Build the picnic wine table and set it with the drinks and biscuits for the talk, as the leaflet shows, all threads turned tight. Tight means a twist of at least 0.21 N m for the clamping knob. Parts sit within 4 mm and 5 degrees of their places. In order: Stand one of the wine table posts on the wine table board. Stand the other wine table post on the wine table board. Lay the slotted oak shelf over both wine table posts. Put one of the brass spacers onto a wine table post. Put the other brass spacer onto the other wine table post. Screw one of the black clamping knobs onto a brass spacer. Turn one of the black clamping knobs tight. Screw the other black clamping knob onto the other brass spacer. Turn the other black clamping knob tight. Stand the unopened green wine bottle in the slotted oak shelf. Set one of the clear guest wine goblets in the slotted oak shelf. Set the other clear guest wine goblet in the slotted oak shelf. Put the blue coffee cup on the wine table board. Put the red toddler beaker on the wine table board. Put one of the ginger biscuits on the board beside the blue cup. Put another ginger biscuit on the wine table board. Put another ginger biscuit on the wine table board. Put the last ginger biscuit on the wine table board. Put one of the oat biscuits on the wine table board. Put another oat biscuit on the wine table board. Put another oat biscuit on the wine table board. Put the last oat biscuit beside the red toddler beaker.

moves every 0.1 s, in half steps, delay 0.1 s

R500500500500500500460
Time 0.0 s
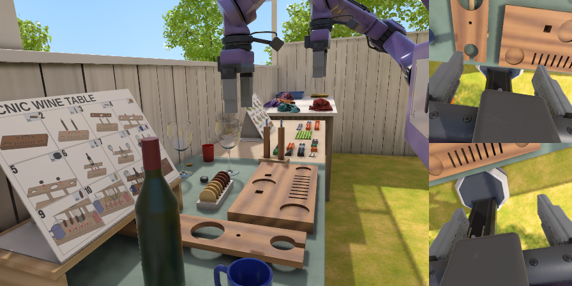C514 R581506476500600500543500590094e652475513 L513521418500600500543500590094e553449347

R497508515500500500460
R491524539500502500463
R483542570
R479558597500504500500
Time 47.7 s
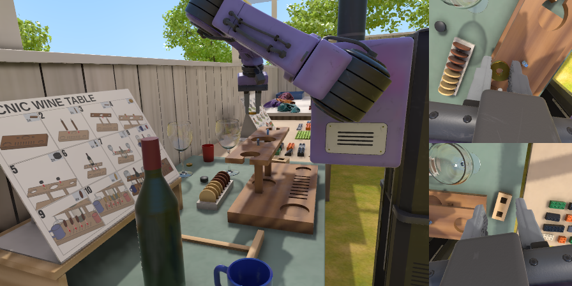C514 R531510551479598502509500600040e613500557 L535532492502596527600501490025e502468401

L547532495502512499500
L521530498
L506518499
hold
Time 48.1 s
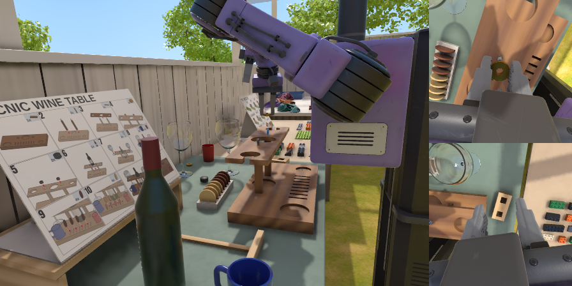C514 R531510551479598502509500600040e613500557 L543536491504596528599501483025e503468403

hold
hold
L500518500498500501500
L501536502
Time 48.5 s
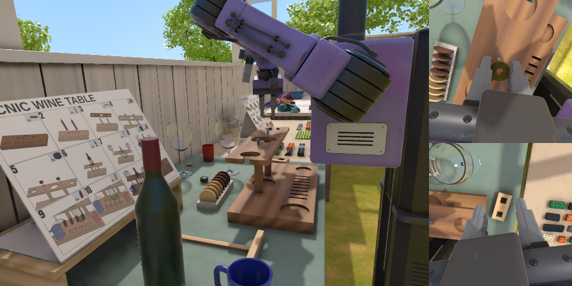C514 R531510551479598502509500600040e613500557 L543537491504596528599500483025e503469403

L503550501
L503550501
L502536499
hold
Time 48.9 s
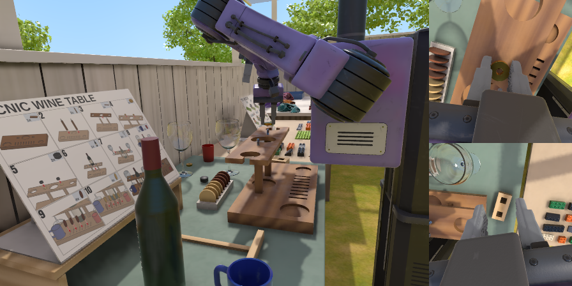C514 R531510551479598502509500600040e613500557 L543545492504596527599501483025e503471405

hold
hold
hold
L500502500e494508501
L498506501
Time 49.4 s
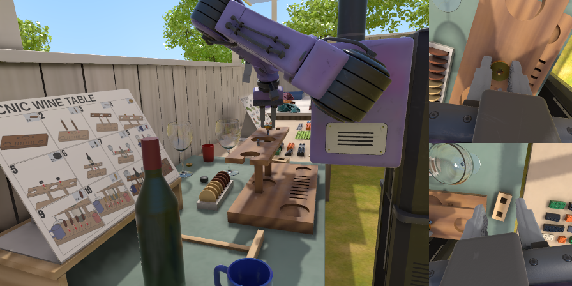C514 R531510551479598502509500600040e613500557 L543546492504596527599501483025e502471406

L498510501499500498500
L498514501
L500514500
L500514500
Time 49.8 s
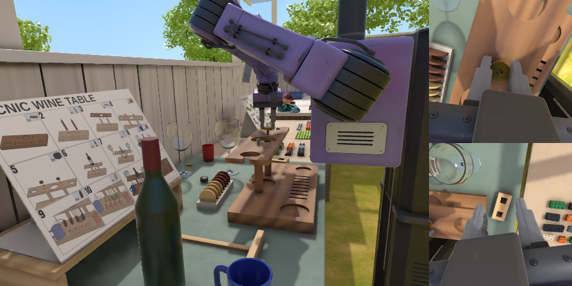C514 R531510551479598502509500600040e614500557 L543548492505596526599500483025e502473406

L500514500
L500514500
L500514500
L502514499
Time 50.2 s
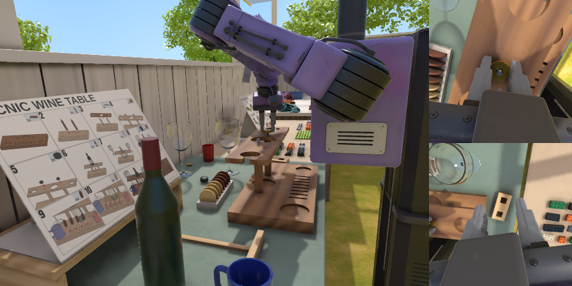C514 R531510551479598502509500600040e614500557 L543551492505596526599500483025e502474407

L502512499
hold
hold
hold
R500500500500500500508 L500502500500500500517
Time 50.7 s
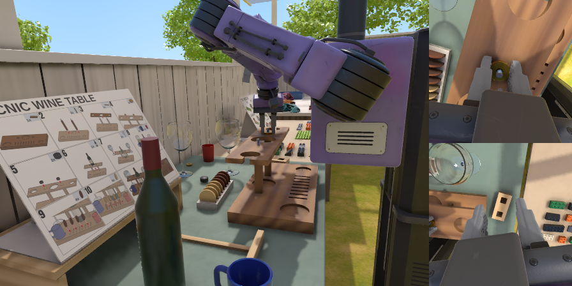C514 R531510551479598502509500600040e614500557 L543552492505596527599500483025e502474407

hold
hold
hold
R497502499 L499496498
R480520501500496500500 L494478492
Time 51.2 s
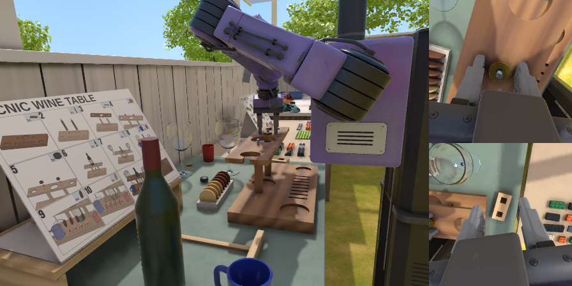C514 R531510551479598502509500600048e614500557 L543552492505596527599500483042e502474407

R458542502499492498500 L485458481500498500500
R432568505500488496500 L468440458500494500500e485472442
R414586505500486496500 L451434433498490501500e476470417
R404596506501484497500 L436434414498488501500e471472395
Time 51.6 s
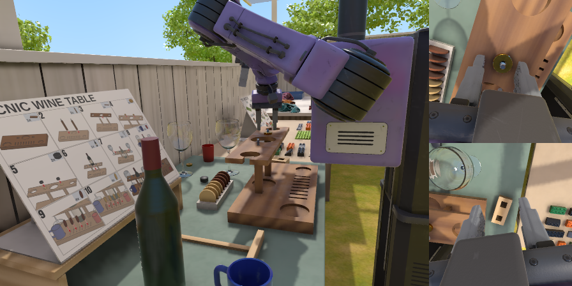C514 R526515552481598501505500600048e611499557 L541547489504596527599500484042e501471403

R402602507501482497500 L428438404496486502500e474474384
R402602507501482497500 L424444400496486500500
R402602507501482497500 L420450398496484500500
R402602507502482499500 L418458397496484500500e489496374
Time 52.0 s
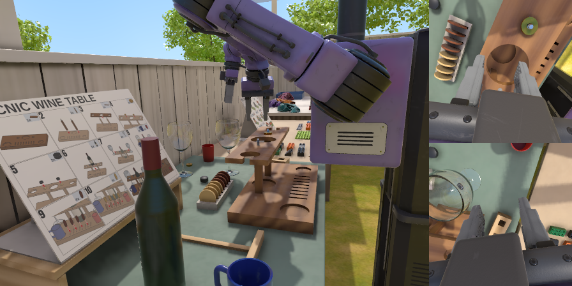C514 R510532553484599499495500600048e601495558 L530536474502597526600501492042e496467384

R401604505500480500500 L417464395496484500500e495504376
R403606504500480500500 L416468393494486501500e500514377
R404606504500480500500 L416470393494486501500e507518378
R408608502503480501500 L416472393496488500500e514526382
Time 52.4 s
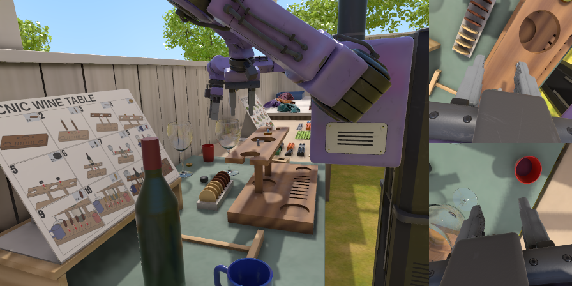C514 R491551554486599497483501599048e581495556 L515529455499597524600501501042e495468358

R410610501503480501500 L416470393496490500500e519530383
R414614501501480502500 L417470392497492499500e525536389
R423614500501482502500 L417470392497492499500e529538398
R442602502501486502500 L417470392497492499500e533540405
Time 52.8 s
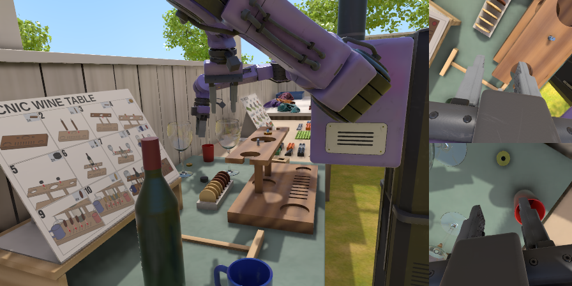C514 R477570554487599495471501596048e564501551 L501524437498597523600501507042e499474339

R463584499501490502500 L420470393497492499500e536542415
R482552500 L419470391497492499500e536542424
L419468391e537540433
L419468391498494501500e536538440
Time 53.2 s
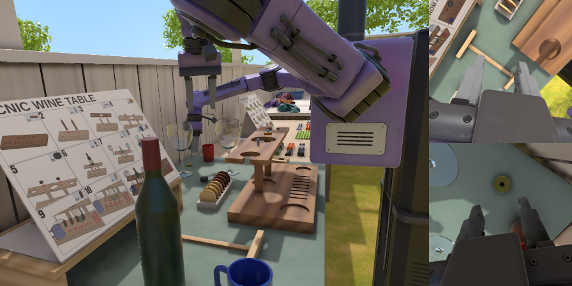C514 R471583554488599495466501594048e558507548 L489519422497597522599500511042e504479328

L419470391498494501500e531538452
L420470393498494501500
L422472397497494499500
L434476411497494499500
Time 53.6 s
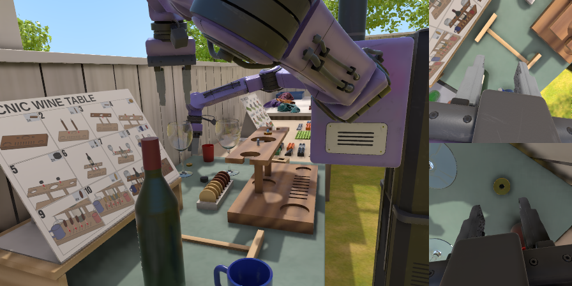C514 R470583554487599495466500594048e558507548 L474513402497597522599500514042e510487317

L449480430
L467488456
R500500500 L484494479498498501500
hold
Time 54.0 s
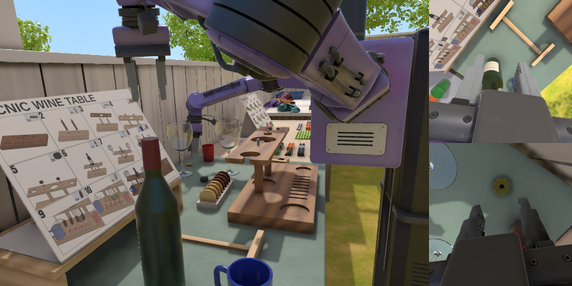C514 R470583554487599495466500594048e558507548 L466510391497598522599500516042e512488315

hold
L500500500
hold
R492512498
